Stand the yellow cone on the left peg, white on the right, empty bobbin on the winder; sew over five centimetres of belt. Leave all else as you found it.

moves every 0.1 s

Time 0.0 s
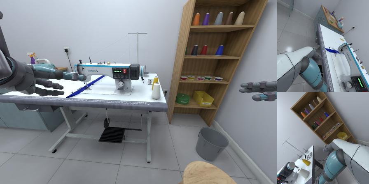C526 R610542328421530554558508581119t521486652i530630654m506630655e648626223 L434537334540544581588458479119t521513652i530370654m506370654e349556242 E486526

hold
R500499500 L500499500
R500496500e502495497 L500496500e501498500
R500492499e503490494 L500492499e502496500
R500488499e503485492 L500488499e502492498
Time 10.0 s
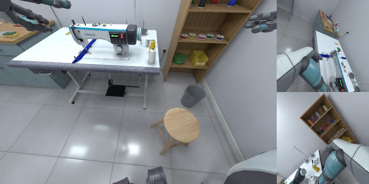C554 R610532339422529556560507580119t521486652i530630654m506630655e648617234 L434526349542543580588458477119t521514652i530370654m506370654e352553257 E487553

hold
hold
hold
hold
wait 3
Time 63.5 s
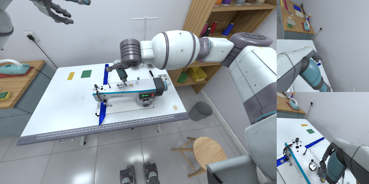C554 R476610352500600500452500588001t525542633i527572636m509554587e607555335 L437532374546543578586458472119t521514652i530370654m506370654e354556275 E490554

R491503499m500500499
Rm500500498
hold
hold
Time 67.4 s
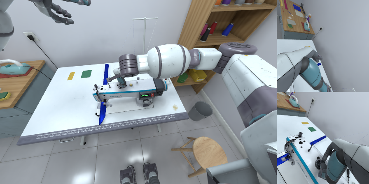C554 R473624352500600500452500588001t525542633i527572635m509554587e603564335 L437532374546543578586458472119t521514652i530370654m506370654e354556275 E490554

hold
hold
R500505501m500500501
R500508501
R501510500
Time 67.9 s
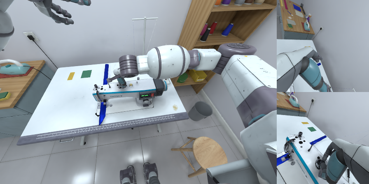C554 R473625352499600500452499588001t525542633i527572635m509554588e603564335 L437532374546543578586458472119t521514652i530370654m506370654e354556275 E490554

R501511500
R501512500e499502500
R500511500
R500510500
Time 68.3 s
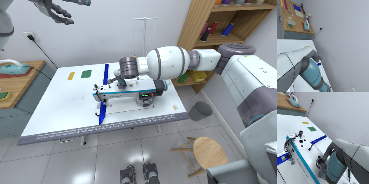C554 R473626352499600501452499588002t525541632i527572634m509554588e603565335 L437532374546543578586458472119t521514652i530370654m506370654e354556275 E490554

Rt500504500
hold
hold
hold
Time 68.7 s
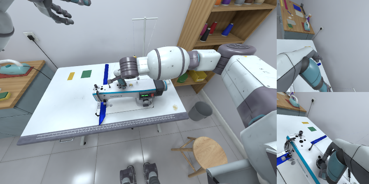C554 R473626352499600501452499588002t524541632i527572634m509554588e603565335 L437532374546543578586458472119t521514652i530370654m506370654e354556275 E490554

hold
R501506500
R501502500
R501500501
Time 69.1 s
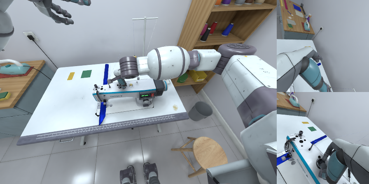C554 R473626352499600500452500588001t524542633i527572635m509554588e603564335 L437532374546543578586458472119t521514652i530370654m506370654e354556275 E490554

R500498501
hold
hold
hold
hold
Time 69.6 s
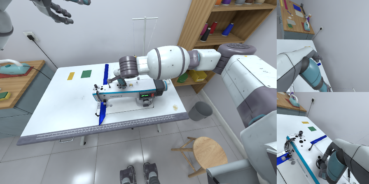C554 R473626352500600500452500588001t524542634i527572636m509554588e603564335 L437531374546543578586458472119t521514652i530370654m506370654e354556275 E490554

Rt500503499
R501500501t500501500i500499500
Rt500499500i500501500
hold
Rt500499500i500502500
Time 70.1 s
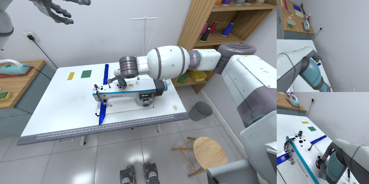C554 R473626352500600500452500588003t524541634i527573636m509554588e603564335 L437532374546543578586458472119t521514652i530370654m506370654e354556275 E490554

R500500500t500498500
Rt500496500i499503500
Rt500492500i499507500m500500501
Rt500491499i499509499m500500503
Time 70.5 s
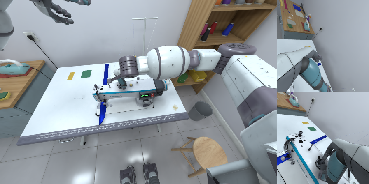C554 R473626352500600500452500588011t524535634i526578636m509554589e603564335 L437532374546543578586458472119t521514652i530370654m506370654e354556275 E490554

Rt500496499m500500504
hold
Rt500502500m500500502
R500499500
R500494500
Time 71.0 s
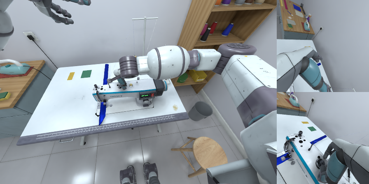C554 R473626352500600500452500588015t524533633i526583635m509554592e603564335 L437532374546543578586458472119t521514652i530370654m506370654e354556275 E490554

R500486499
R499477496
R498471491500499500500e497482504
R494475475500496499500e494484505
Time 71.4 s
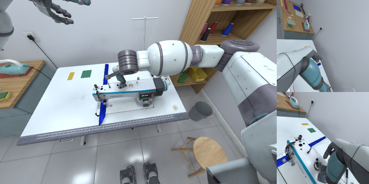C554 R473617350499600500452499588015t524534633i526583635m509554593e603560335 L437532374546543578586458472119t521514652i530370654m506370654e354556274 E490554

R490484459500493499500e489493505
R487495448500492500500e485502505
R487503446500492501500e483507506
R488516449502492502500e483517504
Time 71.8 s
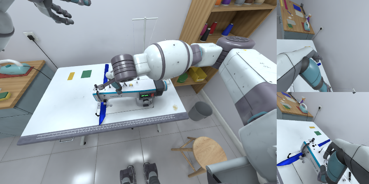C554 R468614331499600501443499582015t524534633i526583635m509554593e597559338 L437532374546543578586458472119t521514652i530370654m506370654e354556275 E490554

R489529455504492503500e485528500
R492541466507494505500e491537495
R495550476508496507500e499544489
R502555483509498508500e511549482
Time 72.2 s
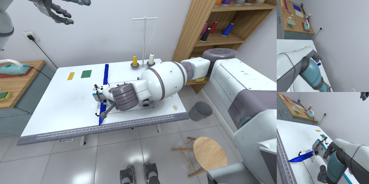C554 R464629316492599510436488576015t524534633i526583635m509554593e593574336 L437532374546543578586458472119t521514652i530370654m506370654e354556275 E490554

R511553488510498509500e523546475
R527546491511499510500e542537468
R541537494511500510500e559527461
R552524498511500510500e569512456
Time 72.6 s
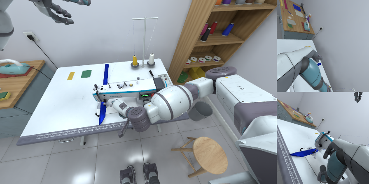C554 R473648312479595524438468572015t524534633i526583635m509554593e608589324 L437532374546543578586458472119t521514652i530370654m506370654e354556274 E490554

R557515500510500509500e572499453
R559511503510501508500e571491449
R559509504510502508500e567485446
R559510504509502508500e561481445
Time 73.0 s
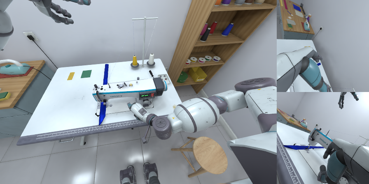C554 R496653314468587538444450566015t524534633i526583635m509554593e637587303 L437532374546543578586458472119t521514652i530370654m506370654e354556274 E490554

R559510503509501508500e555479446
R559510504509501507500e548477448
R559510504509502507500e540476451
R555508505509501507500e531475459
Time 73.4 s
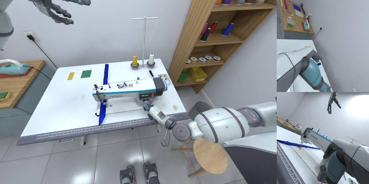C554 R520656315460577549451437560015t524534633i526583635m509554593e657577282 L437531374546543578586458472119t521514652i530370654m506370654e354556274 E490554

R549509503508501506500
R536508503505501505500
R523504503503501503500
R510502502
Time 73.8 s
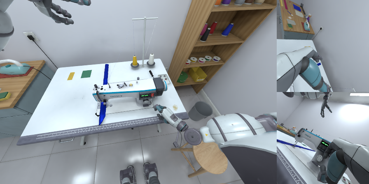C554 R535658316455570556457428555015t524534633i526583635m509554593e664571271 L437532374546543578586458472119t521514652i530370654m506370654e354556275 E490554

hold
R500500501
hold
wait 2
Rt505502501i499504503m500500502
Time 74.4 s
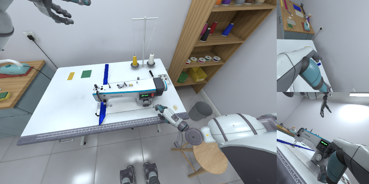C554 R536658316455570556457428555015t524534633i526583635m509554593e664571271 L437532374546543578586458472119t521514652i530370654m506370654e354556275 E490554

Rt531517503i499522510m499499518
Rt553539494i501563505m497536555
Rt554560477i508576491m497600553
Rt528569461i511561480m499625516
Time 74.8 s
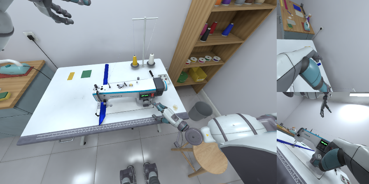C554 R536658316455570556457428555028t577568630i526642643m506590650e664571271 L437532374546543578586458472119t521514652i530370654m506370654e354556275 E490554

Rt499558462i510528483m501593482
Rt484537474i506511490
Rt488515489i503503497m500508494
Rt494499504i502494506m500470518
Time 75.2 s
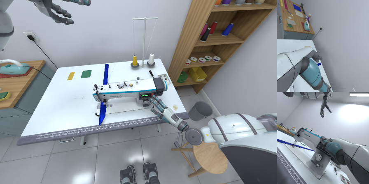C554 R536658316455570556457428555030t576626591i537672625m506682633e664571271 L437532374546543578586458472119t521514652i530370654m506370654e354556275 E490554

Rt493486516i503481516m500403515
Rt484477522i503475519m501374467
Rt475476518i502474517m501407432
Rt477486509m501464439
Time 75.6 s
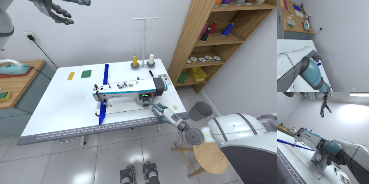C554 R536658316456570556457428555000t558606613i540647645m507553612e664571271 L437532374546543578586458472119t521514652i530370654m506370654e354556275 E490554

Rt486492503i500489505
Rt495496501m500499492
Rt499496503m500501493
R499500503501500500500t500497502m500501495
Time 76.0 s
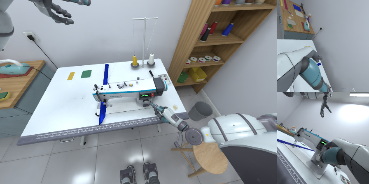C554 R536658316455570556457428555000t545598617i540636650m507549583e664571271 L437532374546543578586458472119t521514652i530370654m506370654e354556275 E490554

R498501508t499498501
R497502515t500499499
R497502521
R497501521
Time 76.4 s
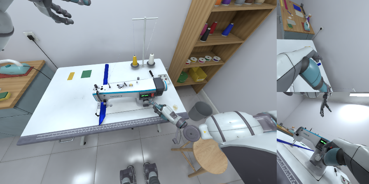C554 R535659322455569557457428554000t544596617i540636650m507550580e663572273 L437532374546543578586458472119t521514652i530370654m506370654e354556275 E490554

R497500516
R498500511
R499500510e497499507
R499500507
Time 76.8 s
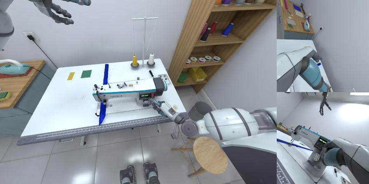C554 R534659327455569557457428554000t544596617i541635650m507550580e662572275 L437532374546543578586458472119t521514652i530370654m506370654e354556275 E490554

R499500506500500500500i499502500
Ri498503499
Ri497504499
Ri497505498
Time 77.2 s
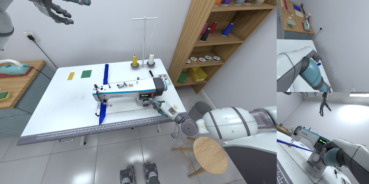C554 R534659328454568557456427552000t544596617i542633651m507550580e662572276 L437532374546543578586458472119t521514652i530370654m506370654e354556275 E490554

R500501499i497506498
R501501491i496506498
Ri497505498
R500500502i499502499
